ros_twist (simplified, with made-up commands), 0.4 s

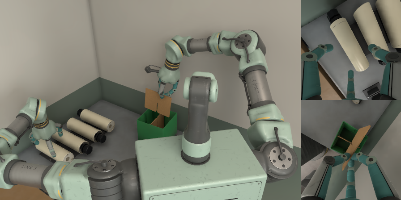R 594 -24 1004, 16 19 -97, 78 -63 0, 0, tips 0 -9 146, 7 4 145, -5 4 145. L 528 473 861, 30 2 -95, 70 -68 21, 98, tips 0 57 147, 49 -29 147, -49 -29 147. Base. Camera -463 166 1676, 83 -10 -54, -14 -99 -3

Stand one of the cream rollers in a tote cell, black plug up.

right_twist: {linear: {x: 0.000, y: 0.000, z: 0.000}, angular: {x: 0.00, y: 0.00, z: 0.00}}
right_gripper: {position: 0.007}
right_thumb: {thumb_x: 0.000, thumb_y: 0.000, thumb_z: -0.002}
right_index: {index_x: 0.003, index_y: 0.000, index_z: 0.001}
right_middle: {middle_x: -0.003, middle_y: 0.000, middle_z: 0.000}
left_twist: {linear: {x: -0.001, y: 0.001, z: -0.001}, angular: {x: 0.01, y: 0.00, z: 0.00}}
left_gripper: {position: 0.098}
left_thumb: {thumb_x: 0.000, thumb_y: 0.000, thumb_z: 0.000}
left_index: {index_x: 0.000, index_y: 0.000, index_z: 0.000}
left_middle: {middle_x: 0.000, middle_y: 0.000, middle_z: 0.000}
cmd_vel: {linear: {x: 0.000, y: 0.000}, angular: {z: 0.000}}
